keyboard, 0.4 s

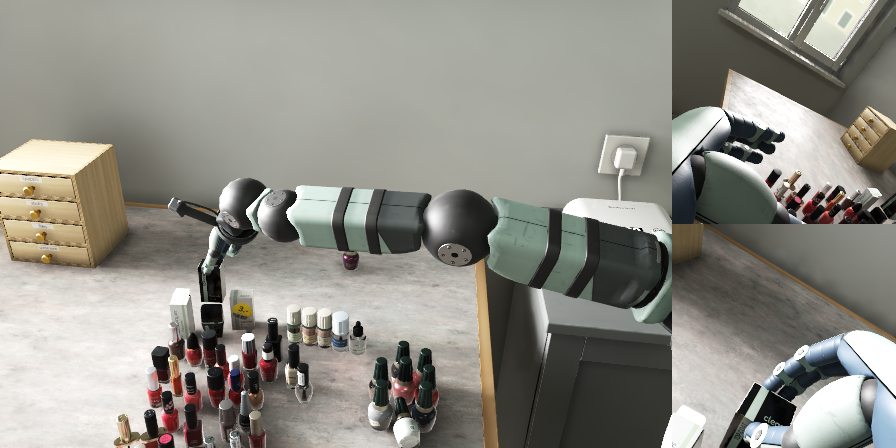R -200 539 854, -44 90 1, 11 4 99, 23, tips 13 21 104, 20 56 105, 5 56 105, -8 35 50. L -75 436 363, -5 15 99, 100 -4 6, 81, tips 13 10 103, 18 -89 104, 3 -89 105, -11 -90 102. Camera 665, 0 48 88, 100 0 0

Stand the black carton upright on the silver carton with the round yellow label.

R> d28 r18 s1 q6 x15
